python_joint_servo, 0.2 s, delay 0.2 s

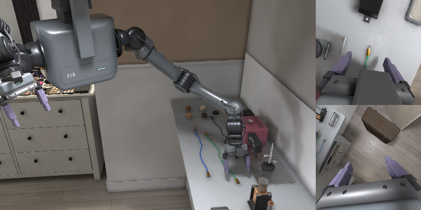R joints -5 119 33 139 -65 31 -36, 357 -277 539, 23 17 -96, 30 -95 -10, 94. L joints 20 42 -9 54 -58 -28 31, 518 510 65, 32 -12 -94, -35 -94 0, 94. Torso joints 684. Base. Camera 1224 -344 962, -76 46 -46, 53 85 -3
right.servo_j([-0.079, 2.078, 0.574, 2.419, -1.142, 0.533, -0.628])
right.gripper.move(0.094)
left.servo_j([0.350, 0.733, -0.159, 0.945, -1.020, -0.495, 0.535])
left.gripper.move(0.094)
torso.move(0.684)
base.move(0.000, 0.000, 0.000)

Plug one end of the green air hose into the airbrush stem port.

left.servo_j([0.365, 0.706, -0.186, 0.873, -0.958, -0.475, 0.481])
left.gripper.move(0.056)
